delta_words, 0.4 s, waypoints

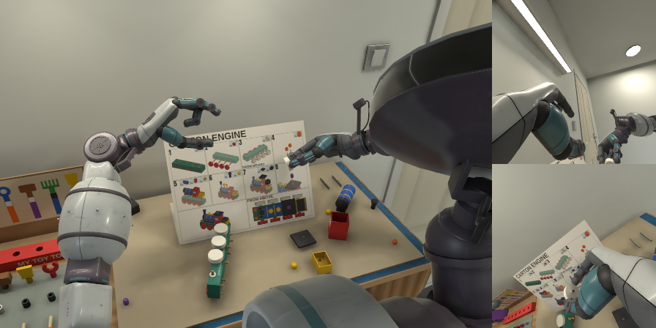R 137 579 867, -89 36 -28, -9 46 88, 19, tips 22 30 154, 23 84 155, 9 56 79. L -81 462 840, 93 32 19, -22 88 -43, 35, tips 21 -20 153, 21 -96 154, 9 -55 92. Base. Camera 822, 1 56 83, 100 -2 0

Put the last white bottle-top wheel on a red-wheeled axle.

R left 100 up 77 near 5 tipnear 10 cw 5 tipleft 23 close 15t501507499i500494498m500499500 L right 20 up 6 away 13 tipaway 2 cw 2 tipright 6 close 1m500500500 B500500500
